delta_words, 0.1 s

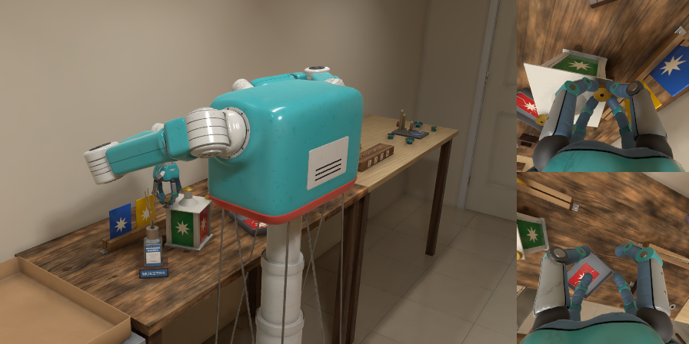R -92 563 1867, -26 95 17, 85 14 50, 50, tips 0 -32 123, 32 0 123, 0 32 123, -32 0 122. L -271 667 1594, 0 100 1, -75 1 -66, 20, tips 0 15 123, 17 0 122, 0 -18 122, -17 0 122. Base. Camera 829, 1 33 94, 100 -3 0

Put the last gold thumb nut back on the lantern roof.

R open 1t500500500i501500500m500500500r500500500 L down 1 near 1 tipaway 0 close 15t500490495i487499494m500515493r513499494 B500500500
